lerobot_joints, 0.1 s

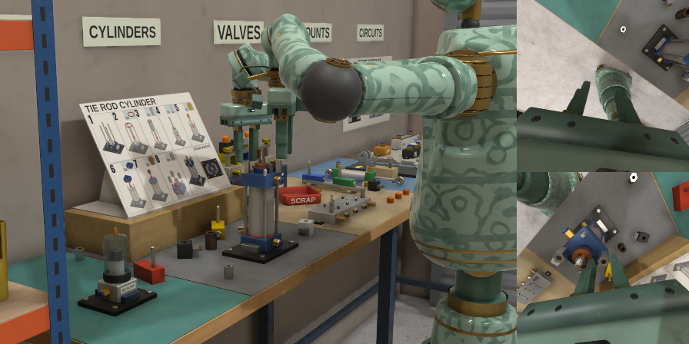R joints 90 -5 -76 58 121 -124 -35, 521 51 228, 0 0 -100, 65 76 0, 25. L joints 94 62 -73 126 146 -130 118, 366 263 285, 0 -1 -100, 12 -99 1, 44. Torso joints 385. Base. Camera -17 1530 506, 32 -93 -20, -95 -33 0
{"right_j1.pos": 89.7, "right_j2.pos": -5.1, "right_j3.pos": -75.6, "right_j4.pos": 57.7, "right_j5.pos": 120.9, "right_j6.pos": -123.9, "right_j7.pos": -34.9, "right_grip.pos": 23, "left_j1.pos": 93.9, "left_j2.pos": 62.3, "left_j3.pos": -72.6, "left_j4.pos": 126.2, "left_j5.pos": 146.3, "left_j6.pos": -129.6, "left_j7.pos": 118.5, "left_grip.pos": 40, "t1.pos": 385.1, "forward.pos": 0.0, "left.pos": 0.0, "turn_left.pos": 0.0}

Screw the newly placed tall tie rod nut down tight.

{"right_j1.pos": 87.3, "right_j2.pos": -5.8, "right_j3.pos": -71.3, "right_j4.pos": 57.9, "right_j5.pos": 118.8, "right_j6.pos": -127.9, "right_j7.pos": -59.0, "right_grip.pos": 23, "left_j1.pos": 93.9, "left_j2.pos": 62.3, "left_j3.pos": -72.6, "left_j4.pos": 126.2, "left_j5.pos": 146.3, "left_j6.pos": -129.6, "left_j7.pos": 118.5, "left_grip.pos": 40, "t1.pos": 385.1, "forward.pos": 0.0, "left.pos": 0.1, "turn_left.pos": 0.0}
